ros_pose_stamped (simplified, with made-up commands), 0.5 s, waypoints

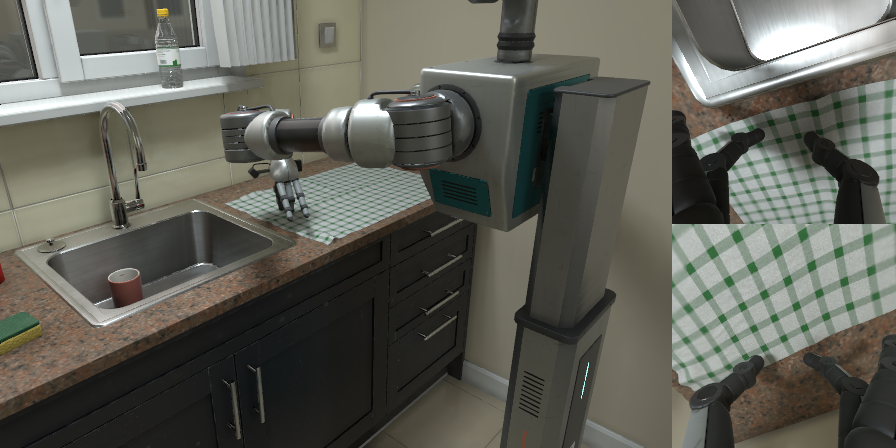R 636 -527 223, 3 -1 -100, 94 -35 3, 45, tips 0 -32 145, 23 102 129, 0 30 147, -23 103 129. L 634 79 222, -4 1 -100, 93 -36 -4, 44, tips 0 32 145, 23 -103 129, 0 -30 147, -23 -103 129. Base. Camera -422 946 750, 65 -65 -39, -71 -70 -2
right_pose: {position: {x: 0.6362, y: -0.5274, z: 0.2225}, orientation: {x: 0.822, y: 0.569, z: 0.009, w: 0.012}}
right_gripper: {position: 0.0448}
right_thumb: {thumb_x: 0.0000, thumb_y: -0.0324, thumb_z: 0.1454}
right_index: {index_x: 0.0230, index_y: 0.1023, index_z: 0.1292}
right_middle: {middle_x: 0.0000, middle_y: 0.0301, middle_z: 0.1468}
right_ring: {ring_x: -0.0230, ring_y: 0.1027, ring_z: 0.1291}
left_pose: {position: {x: 0.6336, y: 0.0792, z: 0.2224}, orientation: {x: -0.823, y: -0.567, z: 0.012, w: 0.016}}
left_gripper: {position: 0.0444}
left_thumb: {thumb_x: 0.0000, thumb_y: 0.0321, thumb_z: 0.1449}
left_index: {index_x: 0.0230, index_y: -0.1025, index_z: 0.1291}
left_middle: {middle_x: 0.0000, middle_y: -0.0300, middle_z: 0.1466}
left_ring: {ring_x: -0.0230, ring_y: -0.1029, ring_z: 0.1290}
base: {forward: 0.0000, left: 0.0000, turn_left: 0.000}

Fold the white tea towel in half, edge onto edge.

right_pose: {position: {x: 0.6838, y: -0.5296, z: 0.2183}, orientation: {x: 0.706, y: 0.708, z: 0.013, w: 0.011}}
right_gripper: {position: 0.0452}
right_thumb: {thumb_x: 0.0000, thumb_y: -0.0327, thumb_z: 0.1454}
right_index: {index_x: 0.0230, index_y: 0.1026, index_z: 0.1289}
right_middle: {middle_x: 0.0000, middle_y: 0.0302, middle_z: 0.1467}
right_ring: {ring_x: -0.0230, ring_y: 0.1022, ring_z: 0.1295}
left_pose: {position: {x: 0.6823, y: 0.0809, z: 0.2186}, orientation: {x: -0.707, y: -0.707, z: 0.013, w: 0.014}}
left_gripper: {position: 0.0446}
left_thumb: {thumb_x: 0.0000, thumb_y: 0.0318, thumb_z: 0.1449}
left_index: {index_x: 0.0230, index_y: -0.1022, index_z: 0.1296}
left_middle: {middle_x: 0.0000, middle_y: -0.0301, middle_z: 0.1465}
left_ring: {ring_x: -0.0230, ring_y: -0.1034, ring_z: 0.1284}
